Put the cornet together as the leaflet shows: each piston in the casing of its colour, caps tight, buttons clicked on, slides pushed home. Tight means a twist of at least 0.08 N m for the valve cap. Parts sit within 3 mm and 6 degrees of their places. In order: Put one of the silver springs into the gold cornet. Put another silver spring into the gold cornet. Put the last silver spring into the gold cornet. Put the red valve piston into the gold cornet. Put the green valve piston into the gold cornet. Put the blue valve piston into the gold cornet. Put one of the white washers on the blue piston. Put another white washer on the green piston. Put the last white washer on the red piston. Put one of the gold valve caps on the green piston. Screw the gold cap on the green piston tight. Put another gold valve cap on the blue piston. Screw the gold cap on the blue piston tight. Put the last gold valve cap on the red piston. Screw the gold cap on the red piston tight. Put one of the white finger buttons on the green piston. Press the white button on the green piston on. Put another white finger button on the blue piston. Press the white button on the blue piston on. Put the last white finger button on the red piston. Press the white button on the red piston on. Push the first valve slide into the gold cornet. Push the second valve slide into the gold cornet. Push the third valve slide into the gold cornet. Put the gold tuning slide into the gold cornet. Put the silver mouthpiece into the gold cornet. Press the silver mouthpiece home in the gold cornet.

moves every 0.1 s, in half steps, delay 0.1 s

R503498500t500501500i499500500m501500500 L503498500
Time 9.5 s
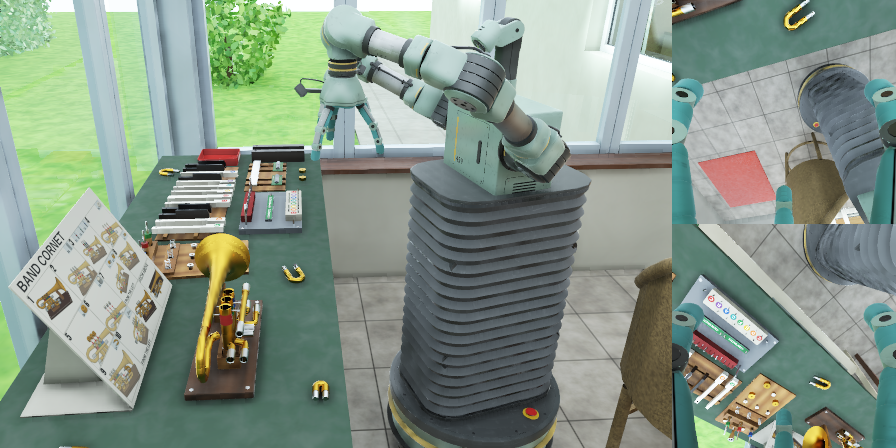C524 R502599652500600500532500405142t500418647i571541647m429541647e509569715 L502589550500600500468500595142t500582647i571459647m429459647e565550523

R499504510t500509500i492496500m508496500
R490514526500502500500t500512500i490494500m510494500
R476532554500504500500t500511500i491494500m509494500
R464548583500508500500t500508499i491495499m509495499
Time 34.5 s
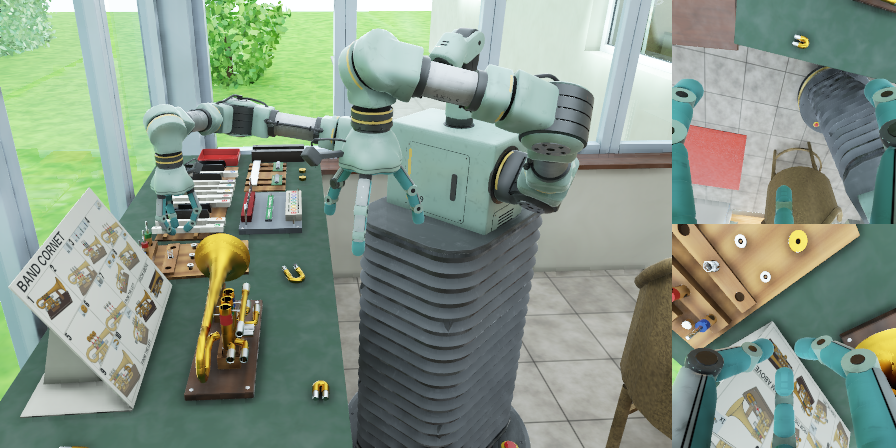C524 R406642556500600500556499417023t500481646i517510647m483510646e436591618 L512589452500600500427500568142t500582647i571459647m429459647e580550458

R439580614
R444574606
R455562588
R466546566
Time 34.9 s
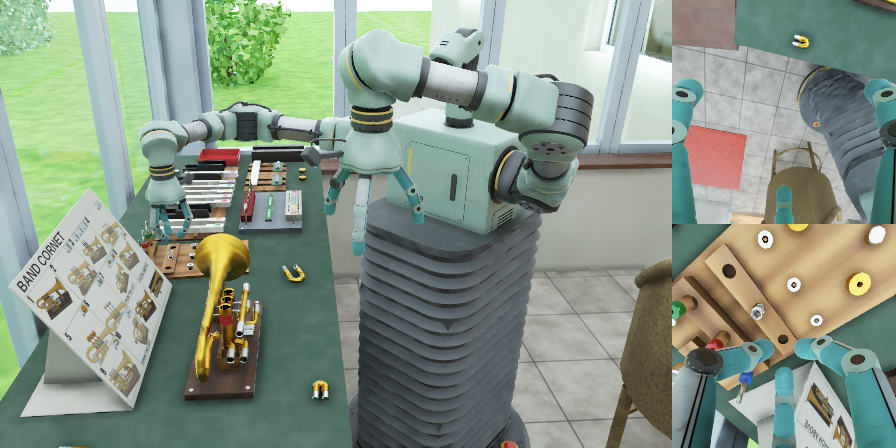C524 R395655575501600500556499417023t500481646i517510647m483510646e439598630 L512589452500600500427500568142t500582647i571459647m429459647e580550458

R480526538
hold
hold
hold
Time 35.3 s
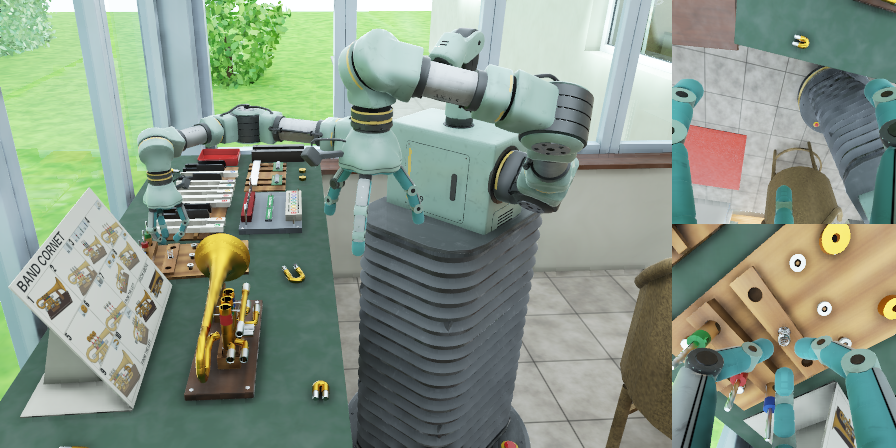C524 R391660582500600500556500417023t500481646i517510647m483510646e440601633 L512589452500600500427500568142t500582647i571459647m429459647e581550458

hold
R504496501
R504502501
R503516500
R503528500
R501536498
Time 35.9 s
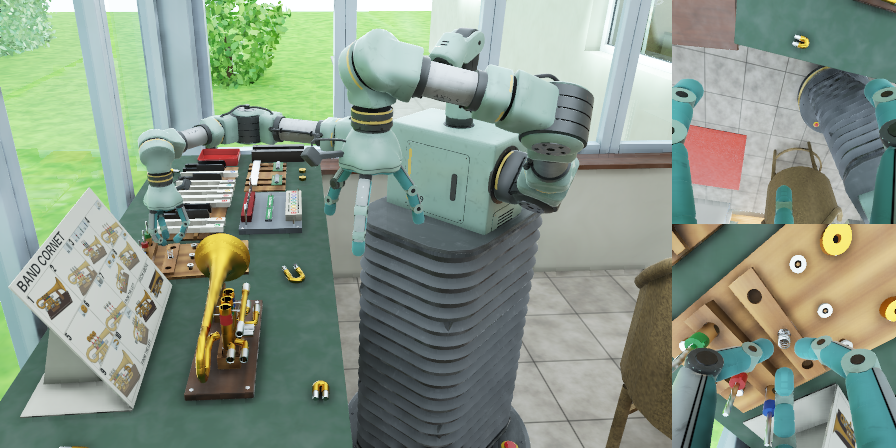C524 R391662582500600500556500417023t500481646i517510647m483510646e440601633 L512589452500600500427500568142t500582647i571459647m429459647e580550458

R503536500500502500500t500504500i496498500m504498500
R504534498
R504526498t500504500i495498500m504498500
R503514500t500504500i495497500m504497500
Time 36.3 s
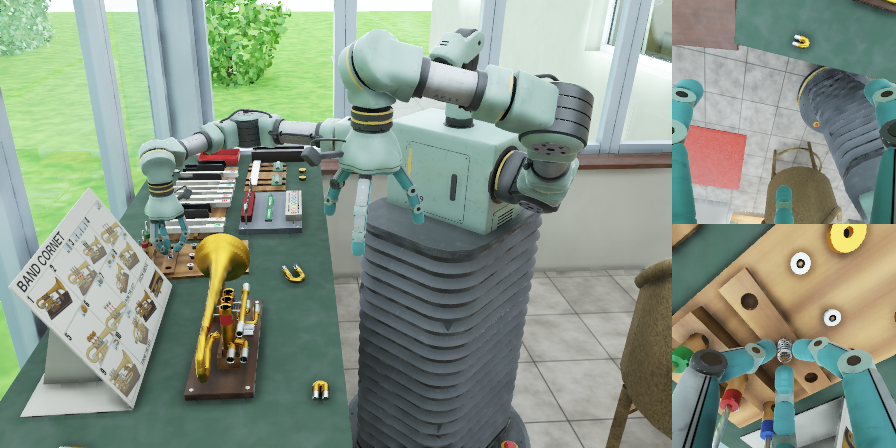C524 R391668581500600500555500417017t500484646i514508647m486509646e440603633 L512589452500600500427500568142t500582647i571459647m429459647e580550458

Rt500504500i495497500m504497500
Rt500504500i495497500m504497500
Rt500501500i497498499m502499499
Rt500504497i493496495m506497496
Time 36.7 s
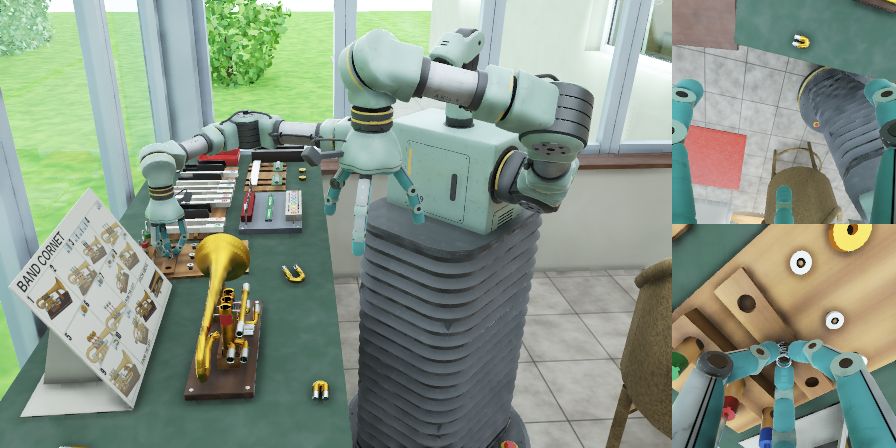C524 R391670581500600500555500417011t500487647i511507648m488507647e440604633 L512589452500600500427500568142t500582647i571459647m429459647e580550458

Rt500507496i489494493m510494494
R503498500t500508496i489494493m511494494
Rm510494494
hold
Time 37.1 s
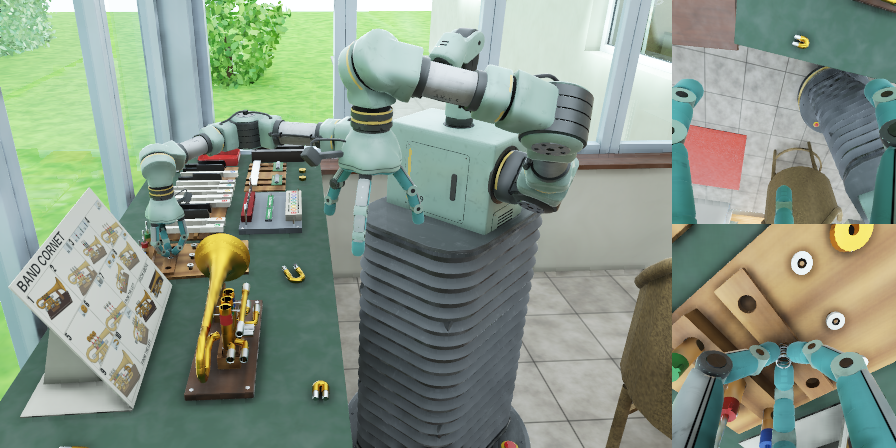C524 R391670581500600500555500417009t500487646i510506646m489506646e440604633 L512589452500600500427500568142t500582647i571459647m429459647e580550458

R504496498
R505494497
hold
hold
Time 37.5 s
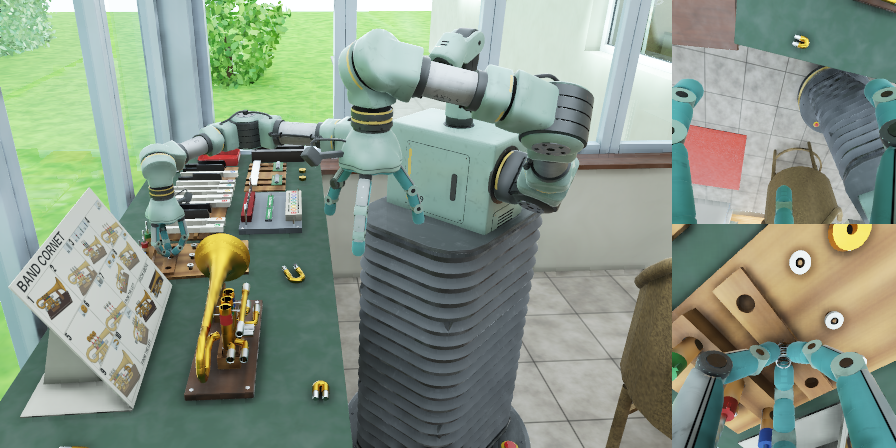C524 R392670581500600500555500417009t500487646i510506646m489506646e440604633 L512589452500600500427500568142t500582647i571459647m429459647e580550458

R503496500
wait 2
R505480497
R509462489
R522442466
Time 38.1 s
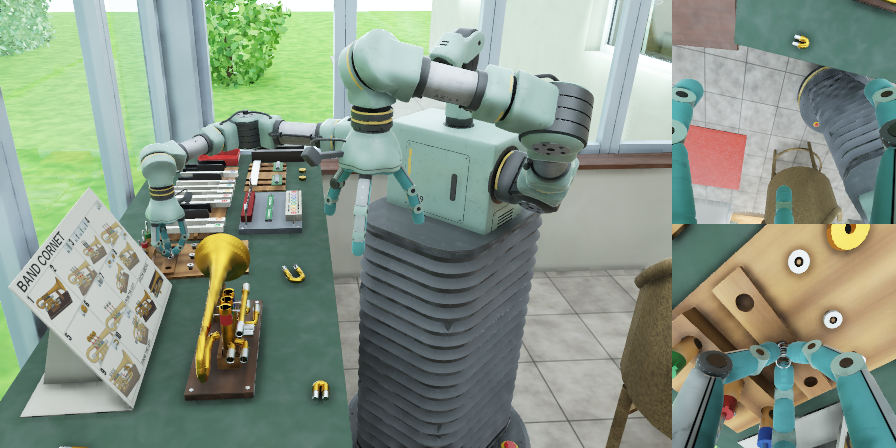C524 R392670581500600500555500417009t500487646i510506646m489506646e440604633 L512589452500600500427500568142t500582647i571459647m429459647e580550458

R536432438
R551424412
R560420393
R566418385
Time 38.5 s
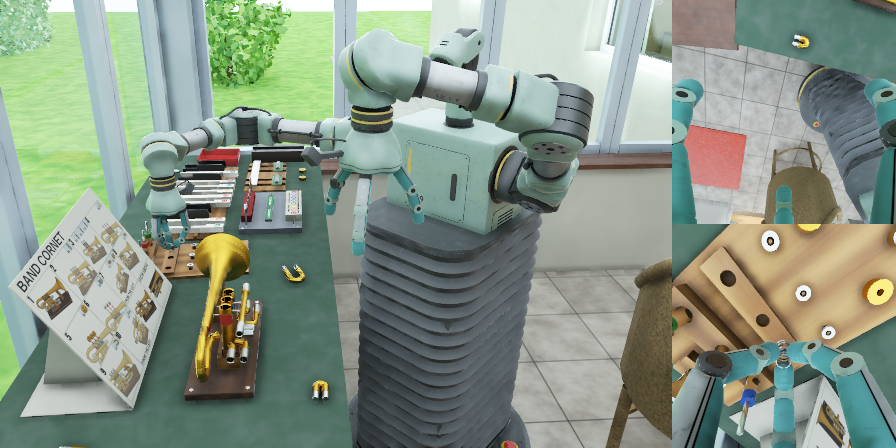C524 R396660573500600500555500417009t500487646i510506646m489506646e439601630 L512589452500600500427500568142t500582647i571459647m429459647e581550458

R568416381
R568416381
R569418379
R570424378
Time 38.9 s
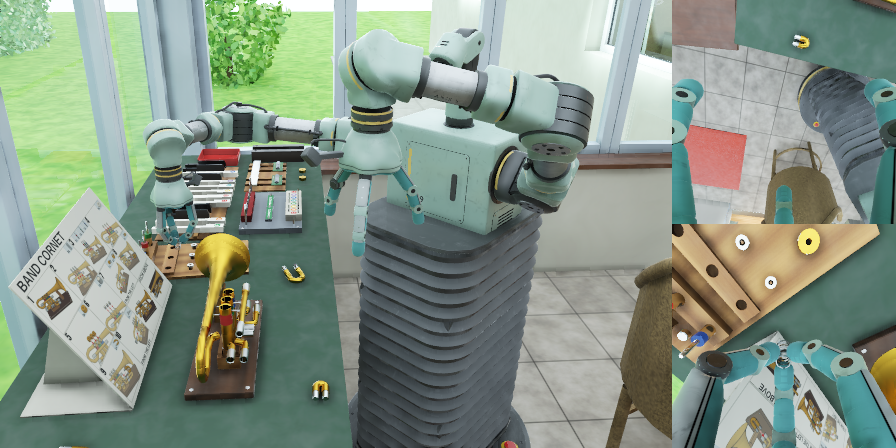C524 R406647553500600500555500417009t500487646i510506646m489506646e436595617 L512589452500600500427500568142t500582647i571459647m429459647e580550458

R573432375
R573440372
R575450369
R575458366
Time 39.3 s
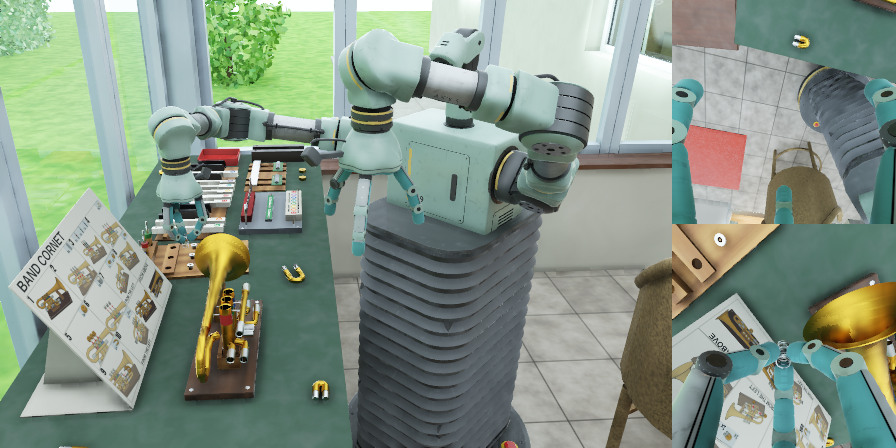C524 R418635533500600500555500417009t500487646i510506646m489506646e435589600 L512589452500600500427500568142t500582647i571459647m429459647e580550458

R579468365
R579478365
R578488363
R578494363
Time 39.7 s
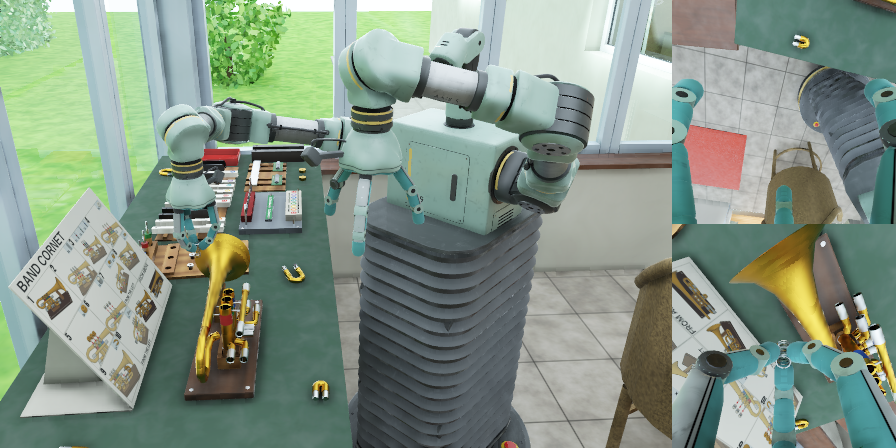C524 R430630510500600500555500417009t500487646i510506646m489506646e439585578 L512589452500600500427500568142t500582647i571459647m429459647e580549458

R578498363
R574498371
R569500382
R552508410
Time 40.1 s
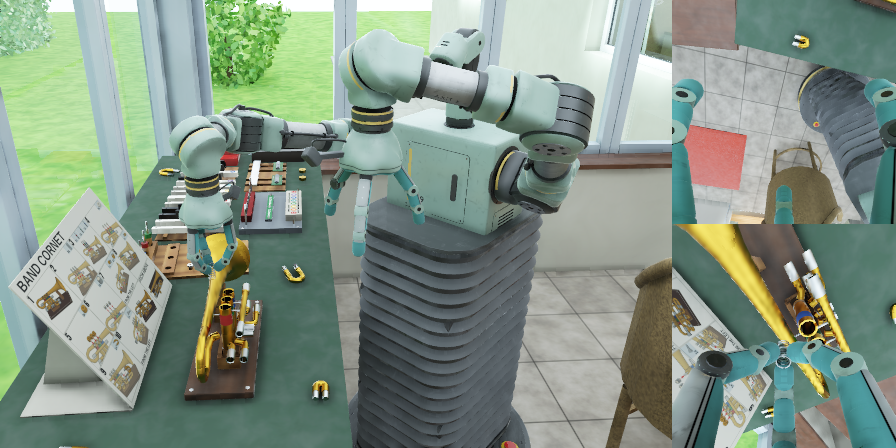C524 R442629487501600500555500417009t500487646i510506646m489506646e449583556 L512589452500600500427500568142t500582647i571459647m429459647e581549458

R537516440
R518516471
Rt500508496m509494495
hold
